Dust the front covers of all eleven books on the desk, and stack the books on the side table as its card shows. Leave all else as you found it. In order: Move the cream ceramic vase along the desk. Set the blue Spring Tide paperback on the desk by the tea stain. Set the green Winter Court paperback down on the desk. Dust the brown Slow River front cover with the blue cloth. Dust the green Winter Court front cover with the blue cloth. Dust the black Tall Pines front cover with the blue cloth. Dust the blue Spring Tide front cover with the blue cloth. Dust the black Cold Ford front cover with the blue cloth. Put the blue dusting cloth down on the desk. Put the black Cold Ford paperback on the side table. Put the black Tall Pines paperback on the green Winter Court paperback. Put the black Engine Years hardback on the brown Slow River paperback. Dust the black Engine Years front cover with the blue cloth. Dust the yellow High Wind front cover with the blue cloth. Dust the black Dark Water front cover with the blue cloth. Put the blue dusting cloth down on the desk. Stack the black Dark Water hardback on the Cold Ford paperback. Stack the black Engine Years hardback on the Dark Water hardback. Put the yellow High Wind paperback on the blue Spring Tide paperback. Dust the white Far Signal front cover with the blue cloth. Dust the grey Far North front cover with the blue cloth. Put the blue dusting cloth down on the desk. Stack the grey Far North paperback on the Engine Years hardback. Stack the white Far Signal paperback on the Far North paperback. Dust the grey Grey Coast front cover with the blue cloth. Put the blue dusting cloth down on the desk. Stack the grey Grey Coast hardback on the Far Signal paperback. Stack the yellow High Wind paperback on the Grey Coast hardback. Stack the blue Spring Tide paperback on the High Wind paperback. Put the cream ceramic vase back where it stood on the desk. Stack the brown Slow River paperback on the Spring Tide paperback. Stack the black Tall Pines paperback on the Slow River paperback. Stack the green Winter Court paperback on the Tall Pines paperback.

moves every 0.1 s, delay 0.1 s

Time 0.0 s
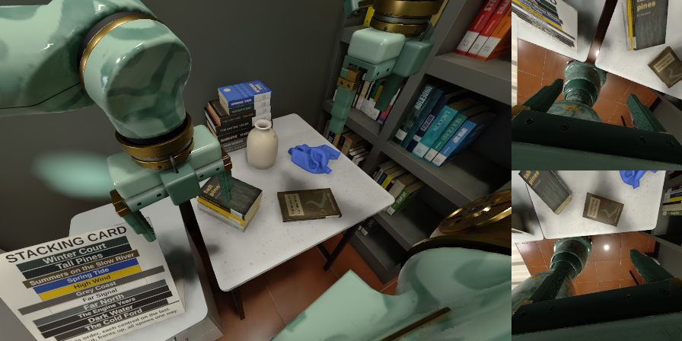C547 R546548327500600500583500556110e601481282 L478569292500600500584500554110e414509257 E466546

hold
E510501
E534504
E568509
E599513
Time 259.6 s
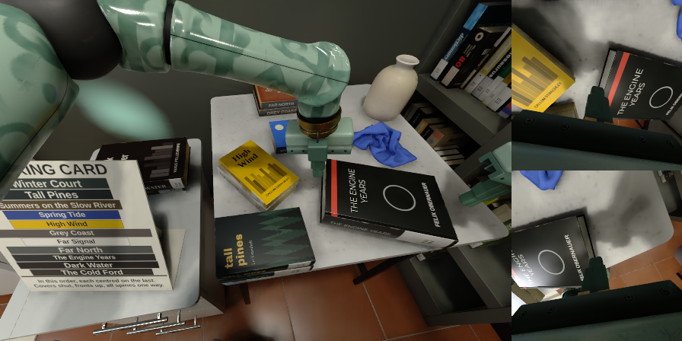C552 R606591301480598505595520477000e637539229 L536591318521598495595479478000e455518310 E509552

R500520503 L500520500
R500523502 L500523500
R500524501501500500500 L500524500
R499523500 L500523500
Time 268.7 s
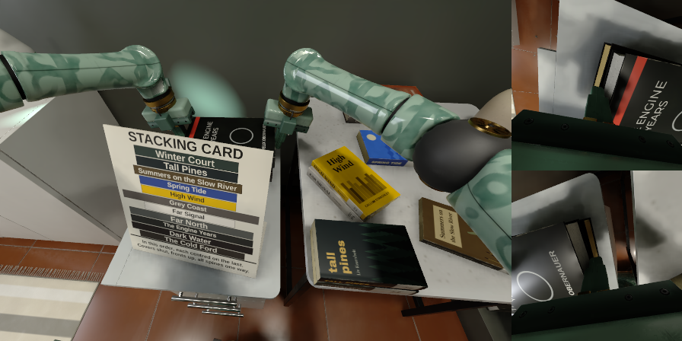C552 R518606356482598502598518491000e565548293 L454607360519598499598481492000e403533303 E509552

R489499497 L511498498
R489500497 L510500498
R489500498 L510500497
R489501498 L510501497
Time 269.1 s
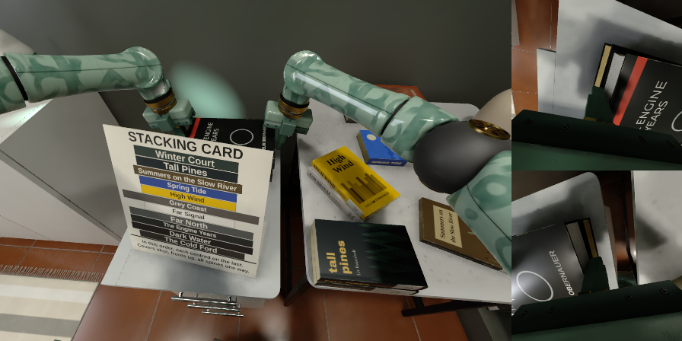C552 R518608355482598502598518491000e565549292 L454609360519598499598481492000e403534303 E509552

R489501498 L510501497
R500497499500500500500 L500498499500500500500
hold
hold
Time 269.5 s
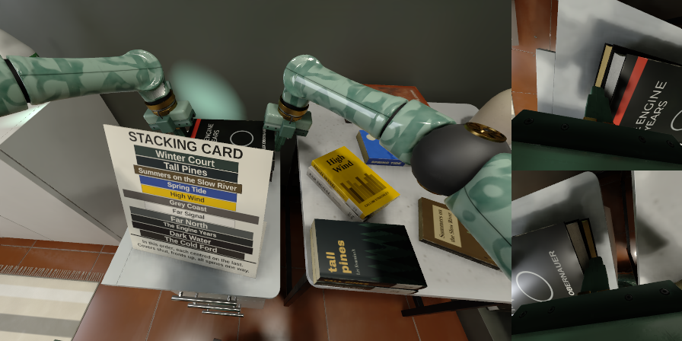C552 R518609356482598502598518491000e565550293 L454609360519598499598481492000e403534303 E509552

hold
hold
hold
R502497499 L497498499
R506497499 L493498499
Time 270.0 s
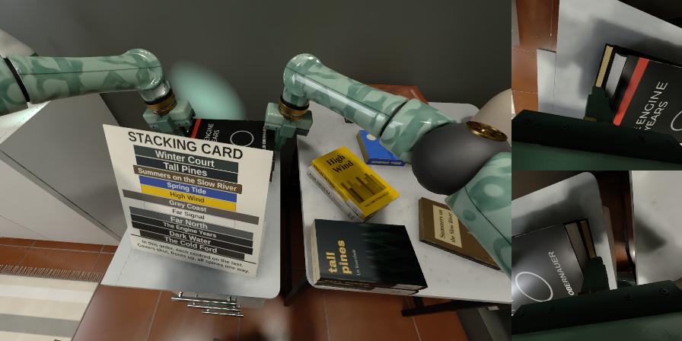C552 R518609356482598502598518491000e565549292 L454609360518598499598482493000e403534303 E509552

R511497498 L488499499
R513499498 L487499500
R509499499 L491499500
hold
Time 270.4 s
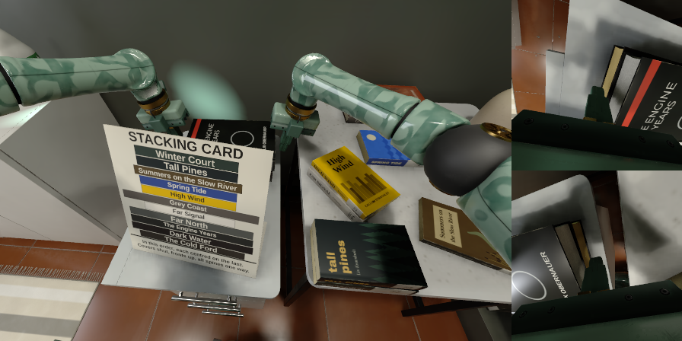C552 R523608355482598502598518491000e569550292 L449609360519598499598481492000e401534302 E509552

hold
hold
R500493499 L500492499
R500484499 L500483499
R501472499 L499472499
